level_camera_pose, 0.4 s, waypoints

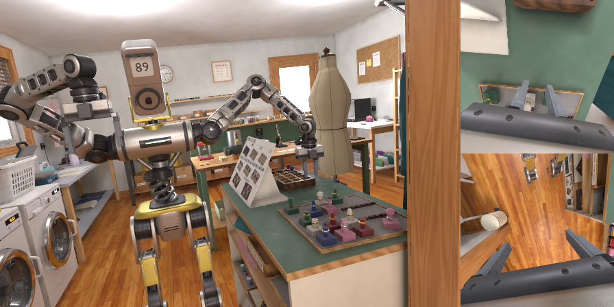R -376 61 726, 0 100 0, 97 0 23, 110. L 312 330 1133, 0 100 0, 100 0 7, 34. Base. Camera 447, -2 17 98, 99 12 0
R406515431500600500597500523110 L578583533500600500600500507034 B500500500

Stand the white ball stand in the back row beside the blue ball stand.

L578586508500600500598500521034
